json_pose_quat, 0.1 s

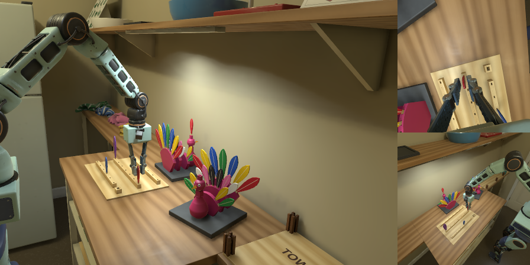R 511 229 939, 1 0 -100, -100 -3 -1, 20. Base. Camera 138 -910 1436, 47 84 -27, 87 -48 3
{"arm": {"position": [0.511, 0.229, 0.939], "rotation": [0.001, -0.718, 0.696, -0.003], "gripper": 0.020}, "base": [0.000, 0.000, 0.000]}

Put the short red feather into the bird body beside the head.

{"arm": {"position": [0.511, 0.229, 0.940], "gripper": 0.000}}
